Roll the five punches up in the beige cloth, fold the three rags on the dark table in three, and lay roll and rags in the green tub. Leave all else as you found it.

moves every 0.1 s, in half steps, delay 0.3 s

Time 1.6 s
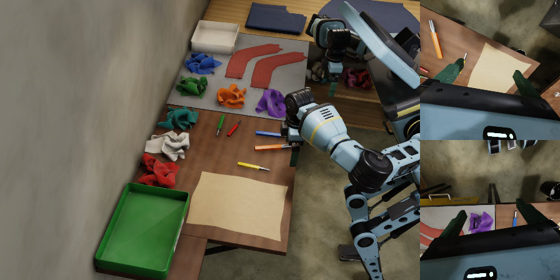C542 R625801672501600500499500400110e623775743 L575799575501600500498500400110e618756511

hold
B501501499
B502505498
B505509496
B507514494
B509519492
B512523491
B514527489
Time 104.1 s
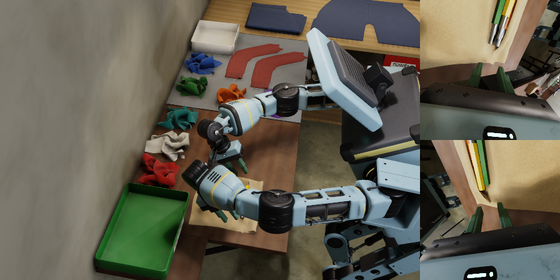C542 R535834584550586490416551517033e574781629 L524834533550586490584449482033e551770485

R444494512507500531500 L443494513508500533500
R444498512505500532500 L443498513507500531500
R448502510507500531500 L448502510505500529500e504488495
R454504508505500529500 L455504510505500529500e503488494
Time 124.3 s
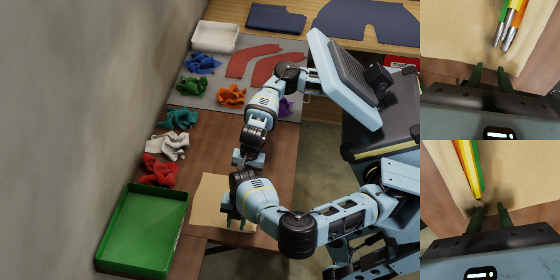C542 R541844583497600500402497520033e577776650 L530843531496600501598504479033e561766462

L499504498
R500500500
L500500500
hold
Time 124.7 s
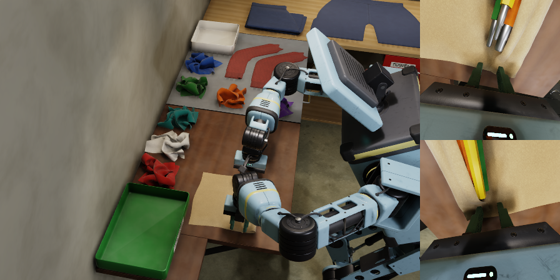C542 R543846582497600501402497520033e577777650 L532845530496600501598504479033e562767461

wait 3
R500502500
L500502500
R500502500
R500502500 L500502500
hold
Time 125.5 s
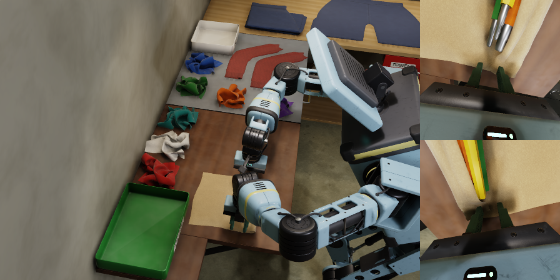C542 R543846582497600500402497520033e577777650 L532845530496600501598504479033e562767461

R500502500
R498504501 L498502501
R496502500 L496502500
R492502502 L491502501
R489502502 L489502502
R488502503 L488502503
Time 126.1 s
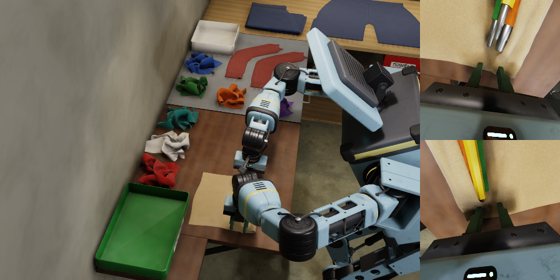C542 R542846582497600500402497520033e577777650 L532845531496600501598504479033e562767461

R486502504 L488502503
R484502505 L485500502
R484502505 L485500502
R486500504 L485502502
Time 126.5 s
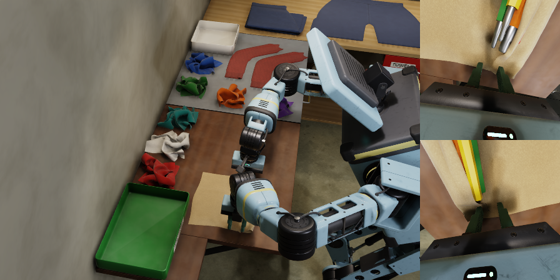C542 R540846583497600500402497520033e577777650 L530845531497600501598504479033e561767462

R489500504 L488502503
R490502503 L492500502
R494502501 L496500500
hold
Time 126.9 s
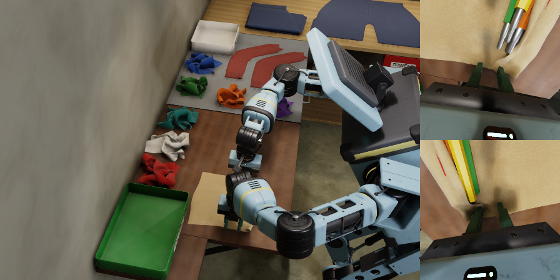C542 R538846583497600500402497520033e577777649 L527845531497600501598504479033e560768463

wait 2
L498502501
R496502500 L496502500
R492502502 L492502502
R490502503 L489502502
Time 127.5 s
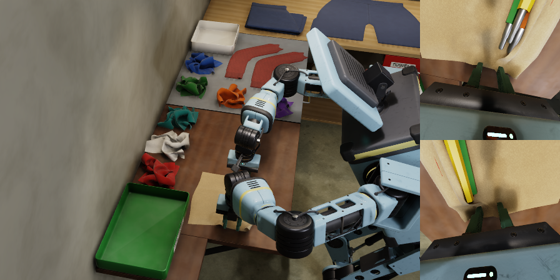C542 R537846584497600500402497520033e577777649 L526845532496600501598504479033e560768464

R489502502 L489502502
R488502503 L489502502
R488502503 L488502503
R488502503 L488502503
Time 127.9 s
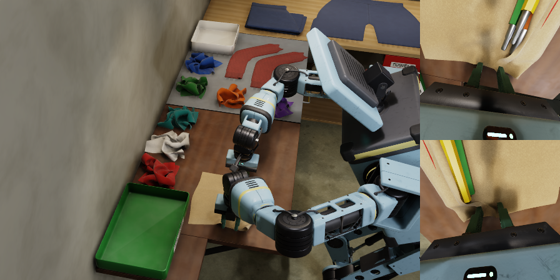C542 R535846584497600500402497520033e577778648 L525845532497600501598504479033e559768465

R488502503 L488500503
R488500503 L488500500
R492502502 L491502501
R496502500
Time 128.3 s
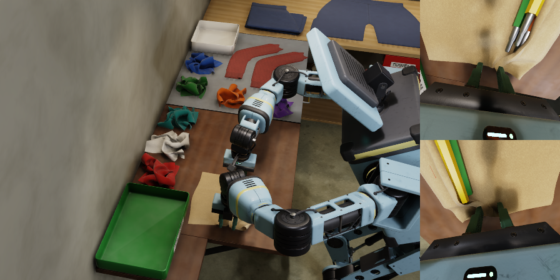C542 R533846584497600500402497520033e577778647 L523845533497600501598504479033e559768466

hold
hold
R497488502 L496486500
R492472502 L492472502499500498500
R480460505499500498500 L480462505
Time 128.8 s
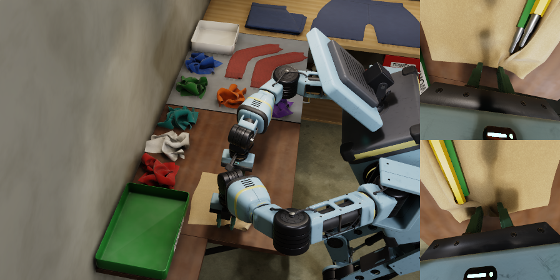C542 R532846585497600500402497520033e576778647 L521845533496600501598504479033e558768466

R467460510501500497500 L467460508499500498500
R454468513501500497500 L455466510499500498500
R446478515 L449478511
R442486515499500498500 L445488513501500497500
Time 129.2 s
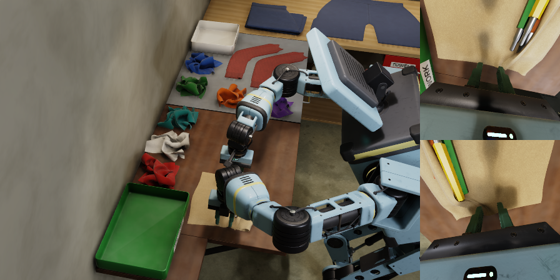C542 R529841585498600500402498520033e576776646 L519840533497600501598503479033e558767467

R442492515 L444494512
R448498514 L450500510499500498500
R456500512500500500500 L458502511
R466502509 L468500509
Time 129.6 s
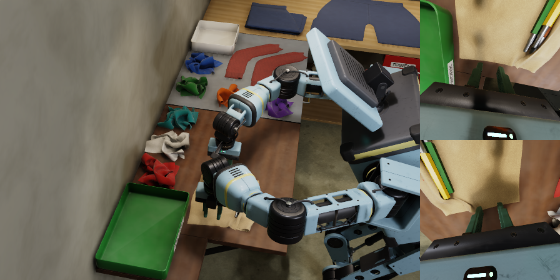C542 R518836588500600500402499520033e575774640 L508835536499600501598501479033e555766474

R476502507 L477500504500500500500
R488502503 L489502502
R496500500500500500500
R500500500 L500500500
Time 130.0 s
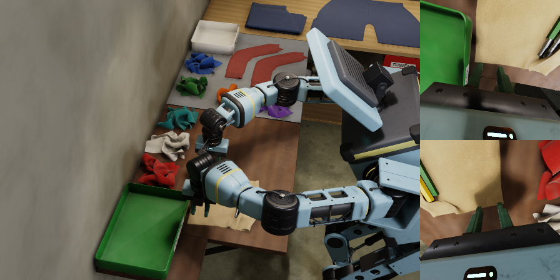C542 R509836591500600500402500520033e574775631 L499835538500600500598500479033e552767482

hold
R500502500 L498502501
R498508501 L496508500
R498516504 L492516502
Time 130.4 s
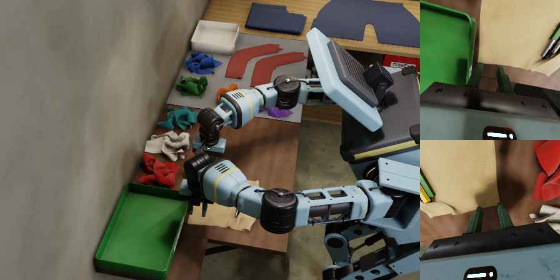C542 R507836591500600500402500520033e574776629 L498835538500600500598500479033e552768483

R498526504 L493526504
R498532504 L494532506
R498532501 L495532503
R500526500 L498526501
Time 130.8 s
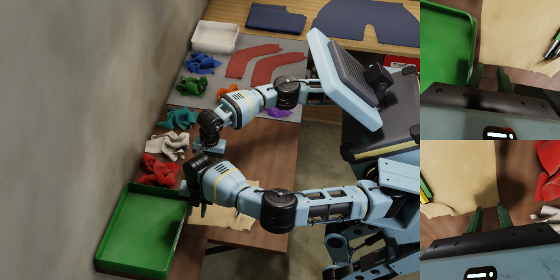C542 R507837592500600500402500520033e574777628 L497837538500600500598500479033e551769484

R500520500 L499520498500500500500
R500514500 L499514498e499498505
L500508500e497496506
hold
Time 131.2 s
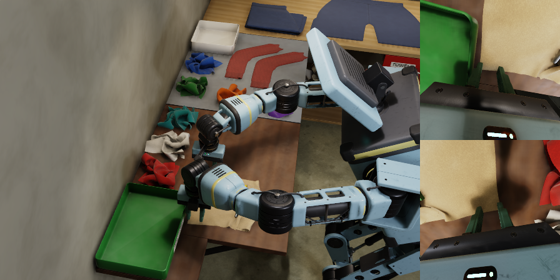C542 R507844592500600500402501520033e574780628 L496843539500600500598500479033e551772486

R500500500
hold
hold
hold
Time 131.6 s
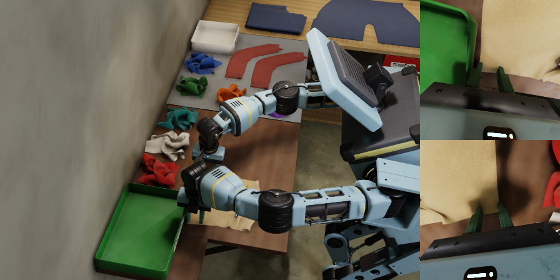C542 R507846592500600500402500520033e574781627 L496845539500600500598500479033e551772487

R500504500 L500502500
R500506500 L500506500
R500508500 L500508500
R500508500 L500508500
R500510500500500500497 L500510500500500500497
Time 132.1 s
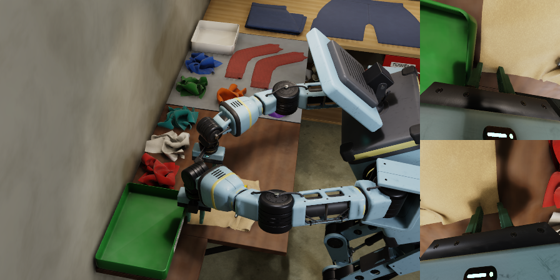C542 R507846592500600500402500520033e574781627 L496845539500600500598500479033e551772487

R500510500500500500496 L500510500499500498496
hold
R498510501500500500503
L500510500500500500503
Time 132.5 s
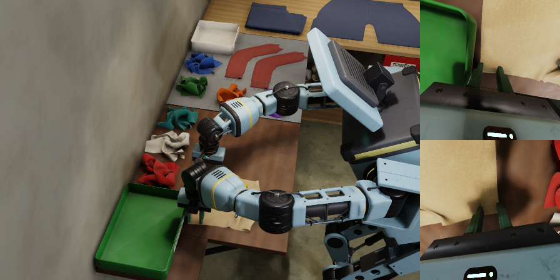C542 R507847592500600500402500520029e574782627 L496846539500600500598500479029e551773487

hold
hold
hold
hold
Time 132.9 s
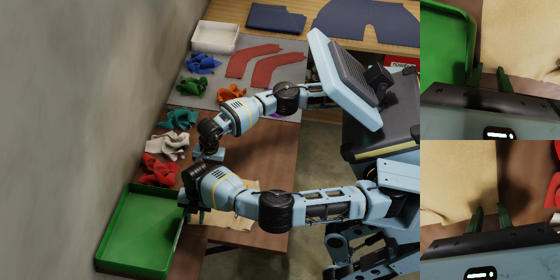C542 R507847592500600500402500520031e574782627 L496846539500600500598500480031e551773487

hold
R498508501502500499500
R500508500501500497495 L500510500499500498495
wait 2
R500510500500500500500 L502508499
R500510500500500500496 L502508499500500500496
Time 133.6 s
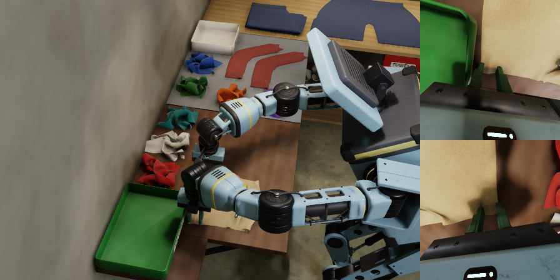C542 R507847592501600500402501520027e575782626 L496846539500600500598500480027e550773488

R500508500
L502510499
hold
R500508500500500500496 L502510499499500498497
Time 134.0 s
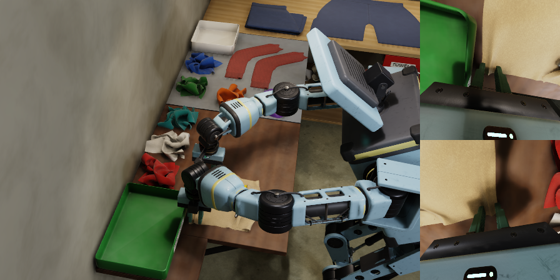C542 R507847592501600500402501520023e575782626 L496846539500600500598500480023e551773487

R503508501 L502510499499500498497
hold
R500510500
hold
R500508500
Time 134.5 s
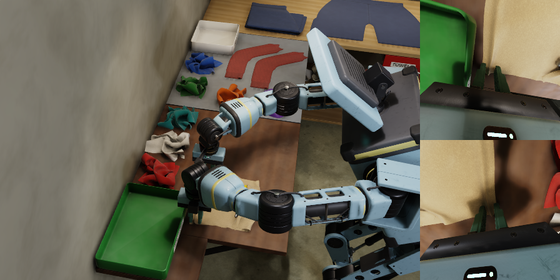C542 R507847592500600500402500520019e574782627 L496846539500600500598500480020e551773487

hold
hold
R500510500
hold
R500508500
hold
hold
R500510500
hold
R500508500
hold
hold
R500510500
hold
hold
R500508500
hold
hold
R500510500
hold
R500508500
hold
hold
R500510500
hold
hold
R500508500
hold
hold
R500510500
hold
hold
R500508500
hold
hold
R500510500
hold
hold
R500508500
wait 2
R500510500
hold
R500508500
R500508500499500498497 L502510499499500498495
hold
R502510499
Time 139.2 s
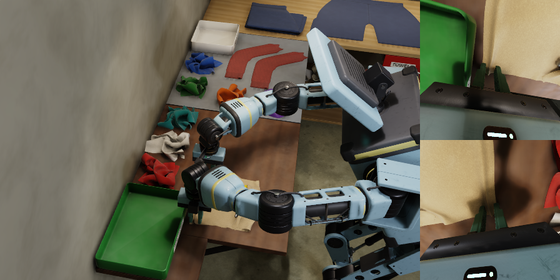C542 R507847592500600500402500520019e574782627 L496846539500600500598500480020e551773487

hold
R500508500500500500495 L502510499500500500496
R502508499
hold
